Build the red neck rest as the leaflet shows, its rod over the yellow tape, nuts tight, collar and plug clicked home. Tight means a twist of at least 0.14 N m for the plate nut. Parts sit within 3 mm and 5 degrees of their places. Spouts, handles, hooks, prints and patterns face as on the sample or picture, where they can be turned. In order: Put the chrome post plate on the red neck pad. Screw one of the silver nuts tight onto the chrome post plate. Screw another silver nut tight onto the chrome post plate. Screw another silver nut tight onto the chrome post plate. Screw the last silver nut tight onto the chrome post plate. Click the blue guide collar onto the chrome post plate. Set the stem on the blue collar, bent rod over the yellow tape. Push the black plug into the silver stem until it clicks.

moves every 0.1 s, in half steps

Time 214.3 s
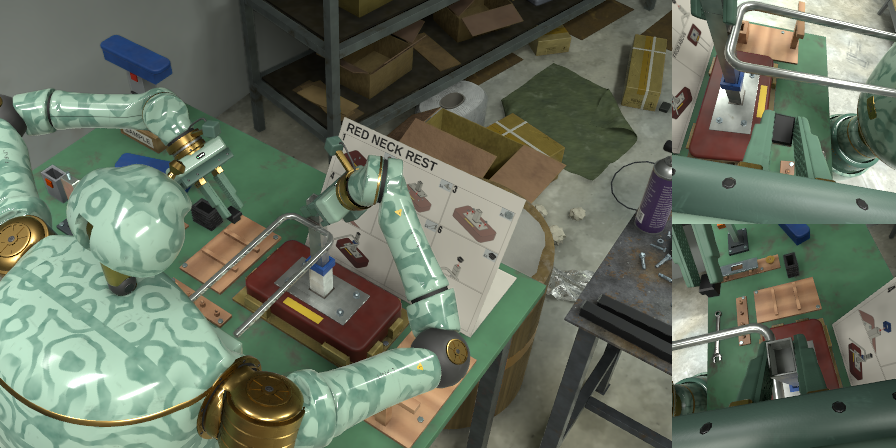C546 R482755508443569545562500579021e533755425 L447758507554567449432499427020e345721531

hold
hold
hold
R499508496
R499522496
R499534496
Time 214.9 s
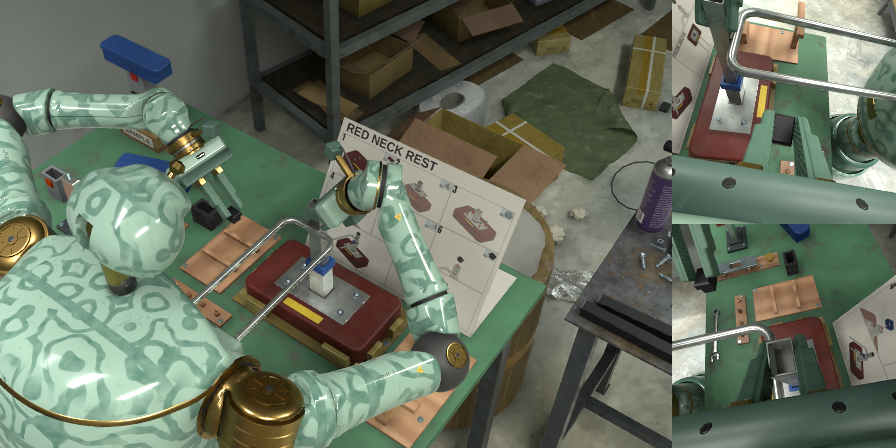C546 R482758508443569546562499579021e532757424 L447758507554567449432499427020e345721531

R500538498
R498540498
R499542496
R499542496
R499538496
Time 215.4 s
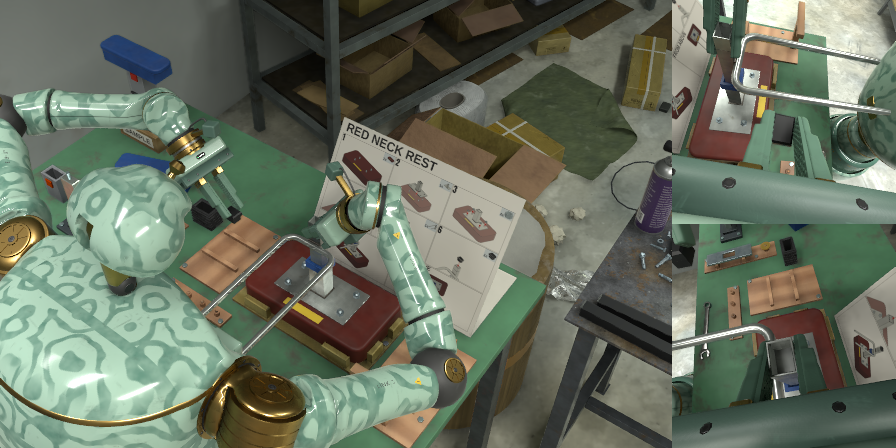C546 R482770508443569546562499578021e531763420 L447758507554567449432499427020e345721531

R499528496
R499518496
R499512496
R497508495e492512499
R497506495e494510499
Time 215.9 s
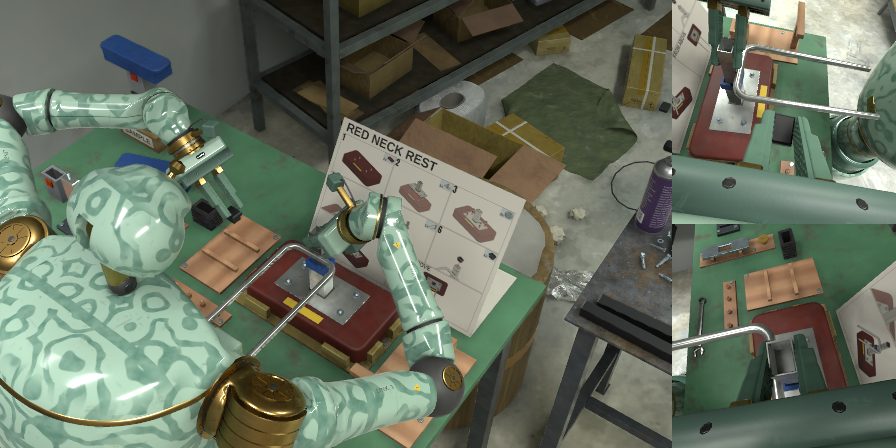C546 R482775508443568546562499578021e530766419 L447758507554567449432499427020e345720531

hold
hold
R498502498
R498502498500500500524
hold
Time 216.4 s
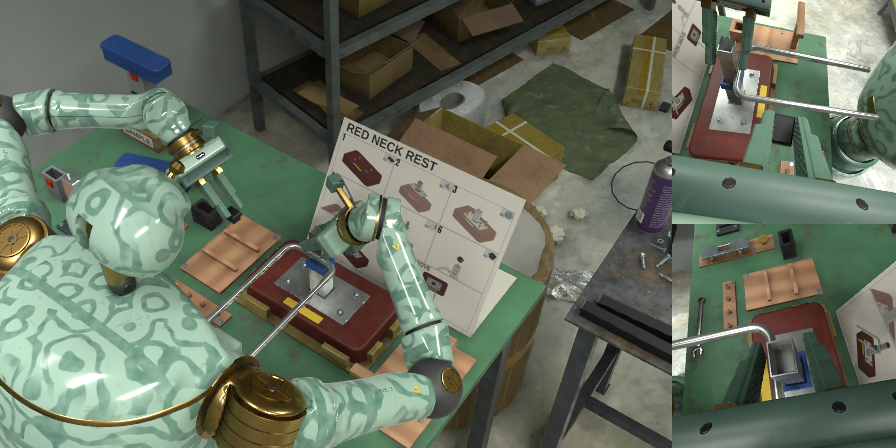C546 R482775508444568547562498578045e530767419 L447758507554567449432499427020e345721531

R498500498
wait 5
R500498500
hold
hold
hold
R509488493
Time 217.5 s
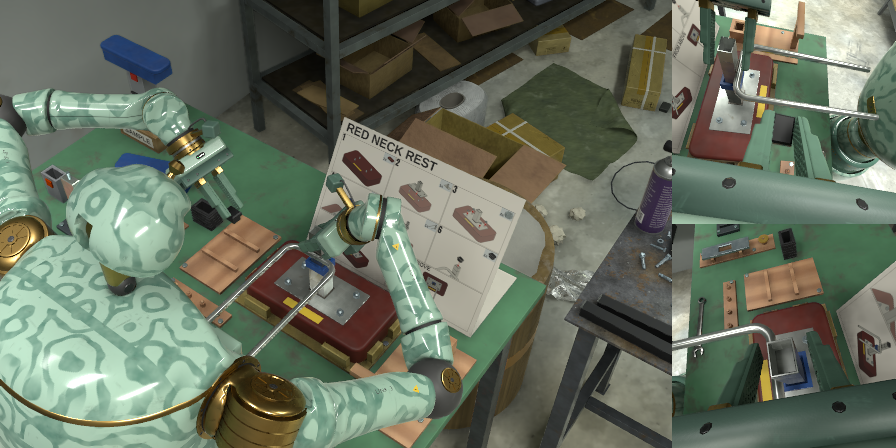C546 R482775508443568546562499578045e530767419 L447758507554567449432499427020e345721531

R519474485
R531458475 L514500500
R538452468500502500500 L532502501502498500500
R547460459500506500500 L552504503502496500500e548486514
R552480454500512502503 L568506505502494500500e566482515
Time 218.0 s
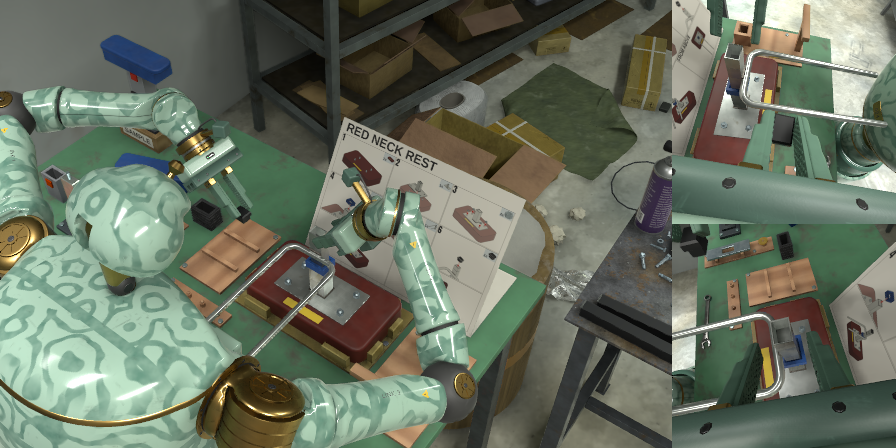C546 R490766501444568547564498577045e536762413 L453759508555567450433500426020e351719533

R560510445500522502500 L576506505502494502500
R563538440501530504500 L578508505502494502500
R563552440502534502500e501538395 L578506505502494500500
R556550446502532502500 L574506506502494500500
R541536458500524502500 L556504505
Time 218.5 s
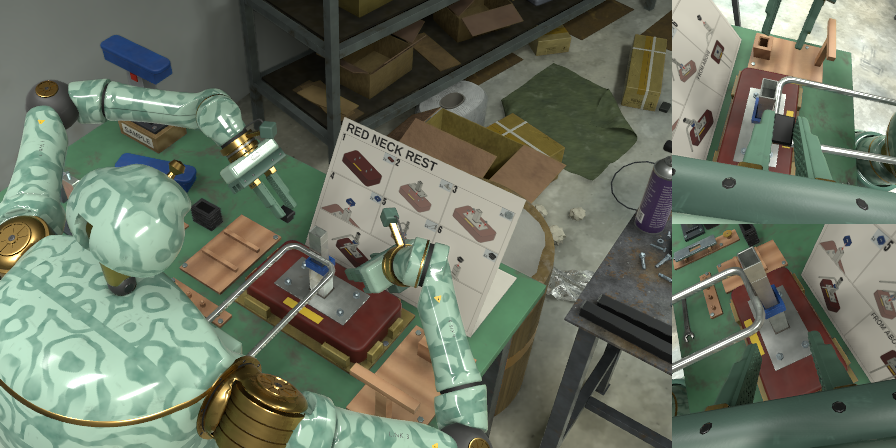C546 R506774487457567561581499559048e538768389 L473761510555569454436499423020e370717536

R527524472500514502503 L538502502502496500500
R512512486500506500500 L518500501
L506500501
hold
hold
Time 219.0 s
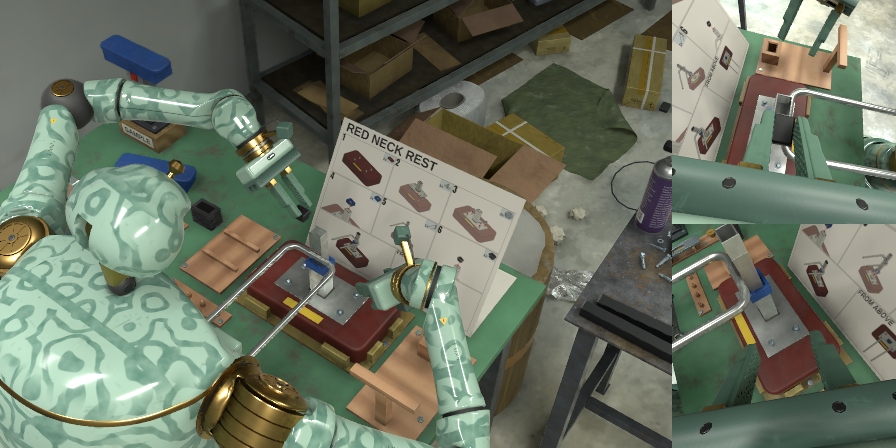C546 R510778483460567563585500553051e538769382 L478762510556570455438500422020e375716536

hold
hold
L508500491
L519502483500500498500
L529502474502500498500
L531504473502498498500
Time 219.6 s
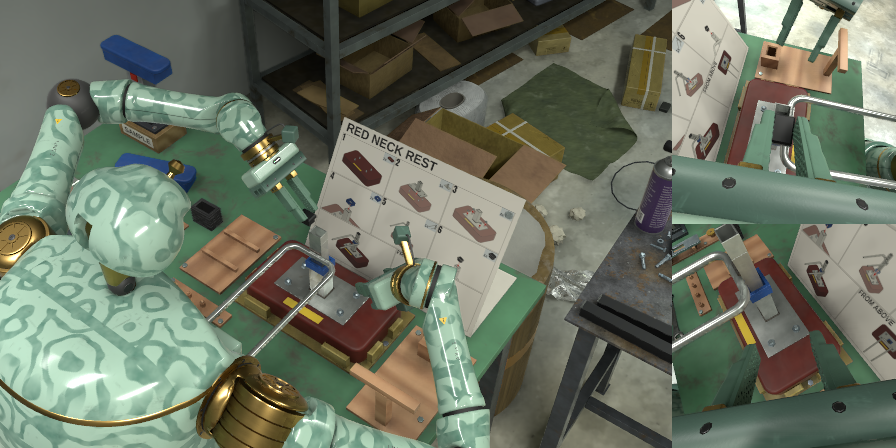C546 R510778483460567563585500553051e538769382 L482762507556570456438501422020e379716536

L524506478502498498500
L514508486
L505510495
L502512498500500498500
L500512498
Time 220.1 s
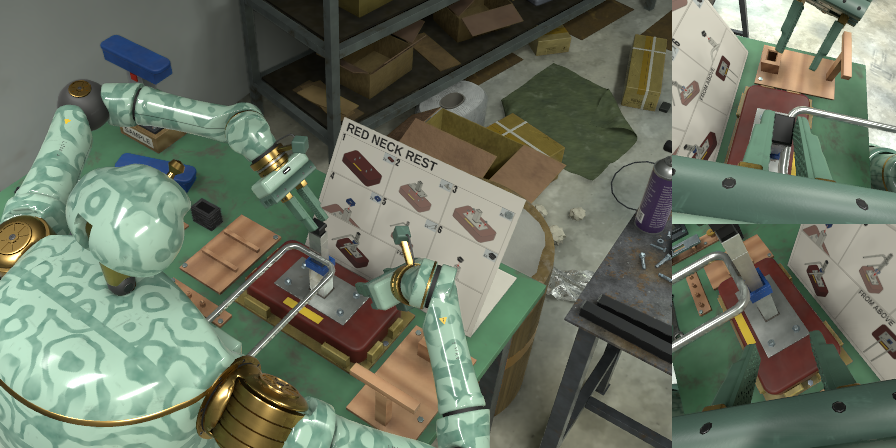C546 R510778483460567563585500553051e538769382 L486765504557569457438502421020e383717536

L498510500
L498508500
hold
hold
L500512500
L500520500
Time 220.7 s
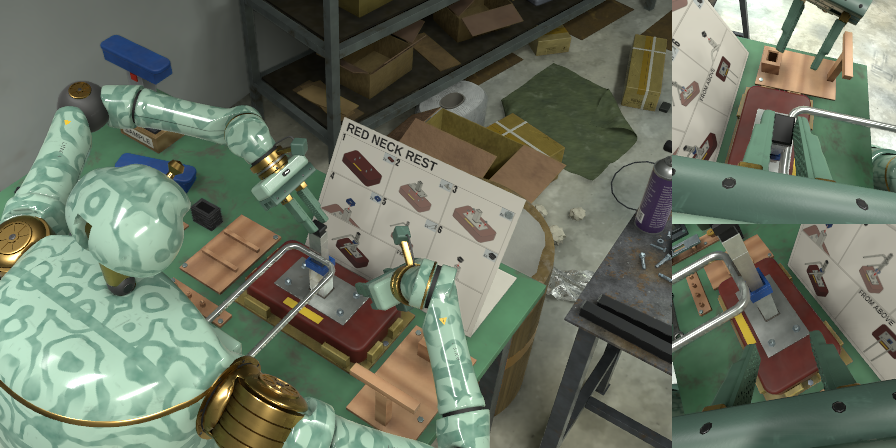C546 R510778483460567563585500553051e538769382 L486766504558569457438503421020e382718536

L500526500
L498528500
L498534500
L500538500
L498540500
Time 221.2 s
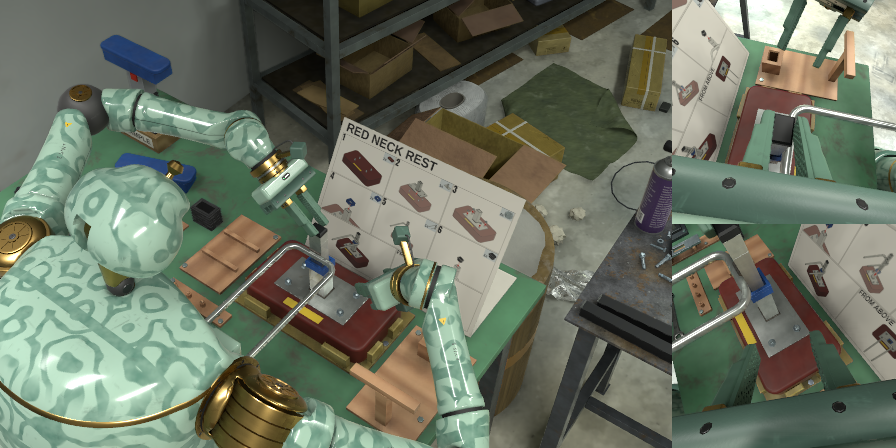C546 R510777483460567563585500553051e538769382 L486768504559568457438503421021e382720536

L498544500
L498546500
hold
hold
L498532500
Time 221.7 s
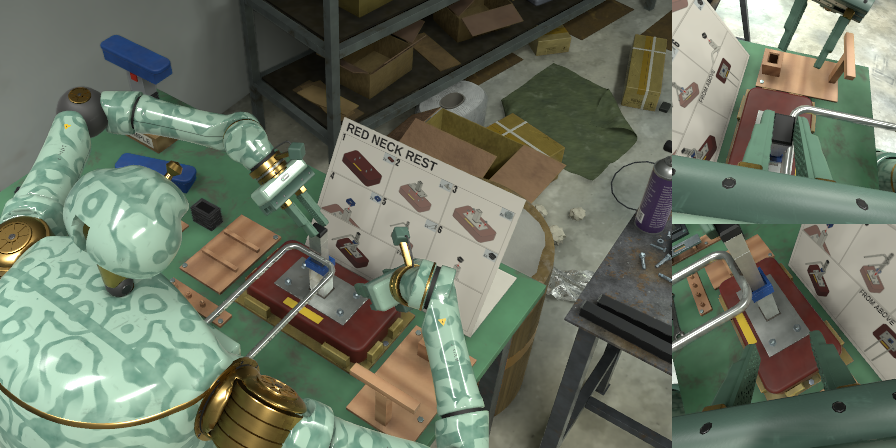C546 R510777482460566563585500553051e538769382 L486768504560566456438504421021e382721537

L498520500e515486496
L498510498
L498500498
L498498498
hold
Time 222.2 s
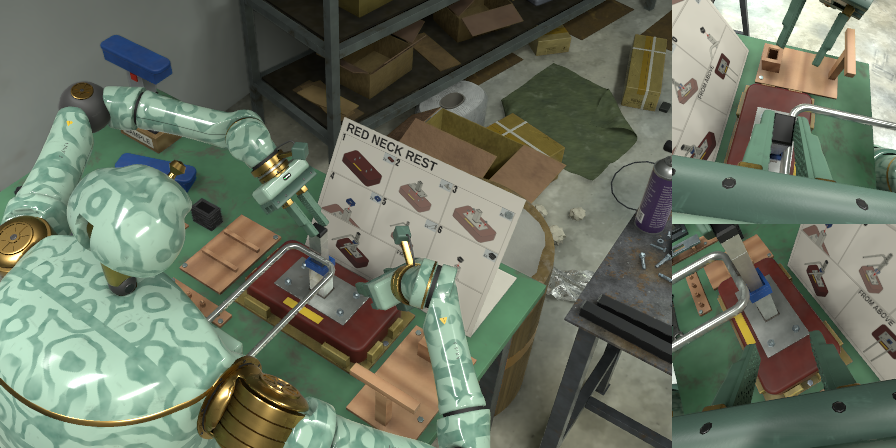C546 R510778483460567563585500553051e538769382 L486768504558569457438503421021e383718536

hold
hold
L498498500500500502520
hold
hold
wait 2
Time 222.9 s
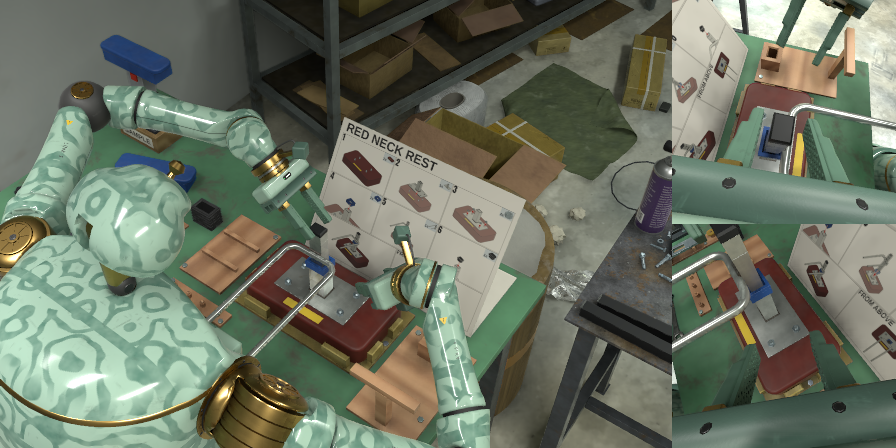C546 R510777483460567563585500553051e538769382 L486768504557570457438502421041e383718536

hold
L489486506
L479470515
L463458524
L451454528500500500511
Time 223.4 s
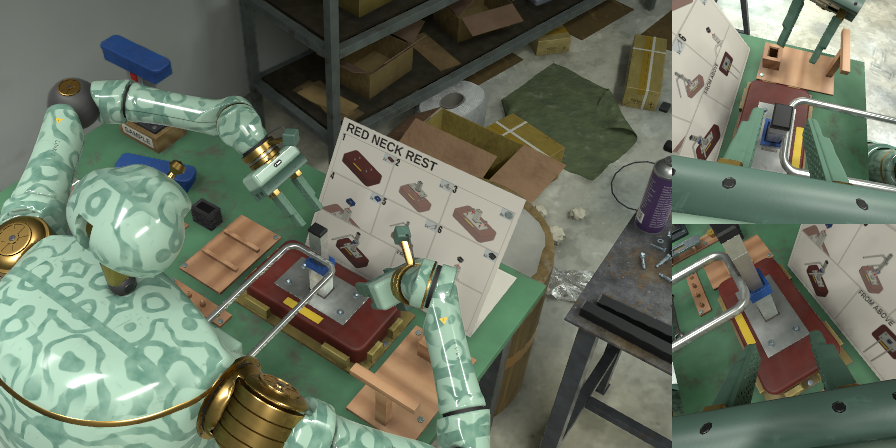C546 R510777483460567563585500553051e538769382 L482763507557570457438502421041e378716536

L434462532
L424472532500502500514
L433484525
L453490516500500500500
L477496506
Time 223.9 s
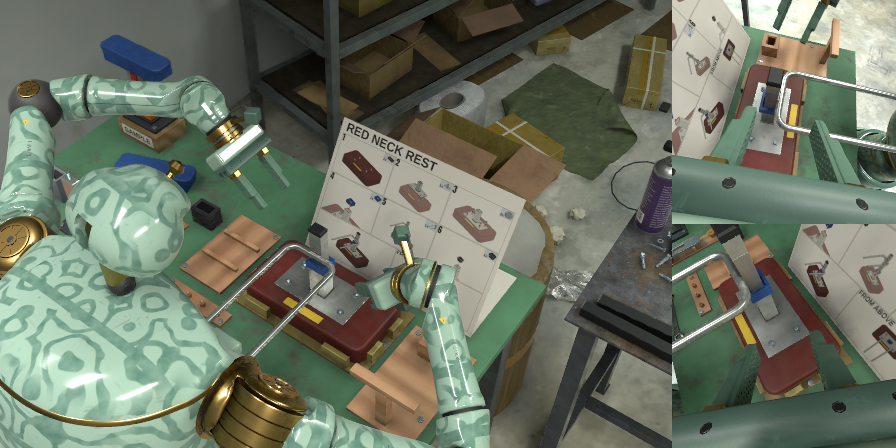C546 R510777483460567563585500553051e538769382 L465756514558569457438503421055e362716535

hold
hold
hold
hold
hold
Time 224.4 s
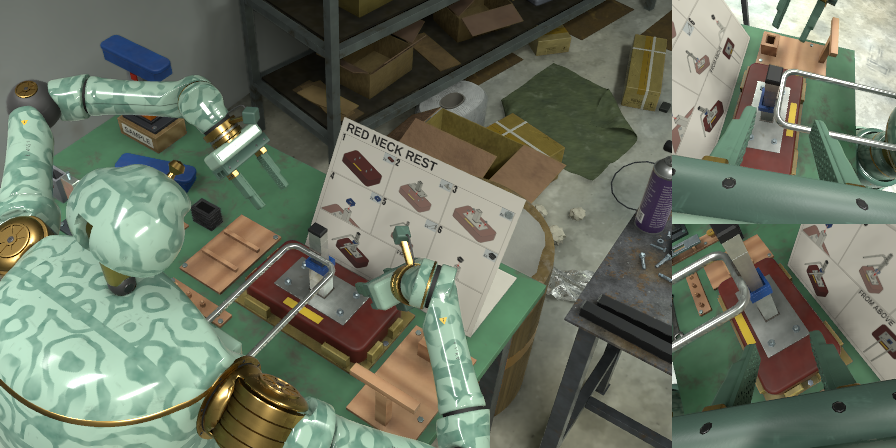C546 R510778483460567563585500553051e538769382 L465756514558569457438502421055e361716535

hold
hold
hold
hold
hold
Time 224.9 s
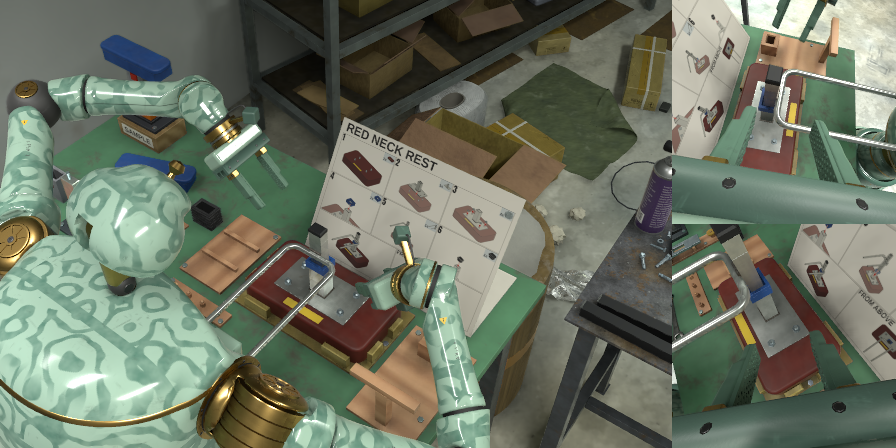C546 R510778483460567563585500553051e538769382 L465756514558569457438502421055e361716535

done
